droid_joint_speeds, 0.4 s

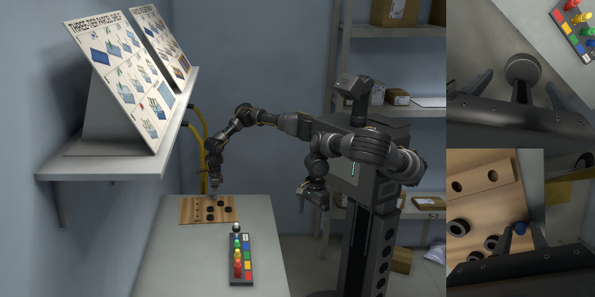R joints 91 78 -126 88 -55 1 -53, 364 -628 26, 0 0 -100, -45 -89 0, 37. L joints 120 18 -102 134 -68 18 -153, 369 117 286, 0 0 -100, 0 -100 0, 110. Torso joints 737. Base. Camera 1267 1041 1060, -46 -80 -37, -87 50 -1

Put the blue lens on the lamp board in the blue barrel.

[-0.01, -0.01, 0.00, -0.01, 0.01, 0.01, 0.00, 0.66, 0.00, 0.00, 0.00, 0.00, 0.00, 0.00, 0.00, 0.00, 0.000, 0.000, 0.000, 0.000]
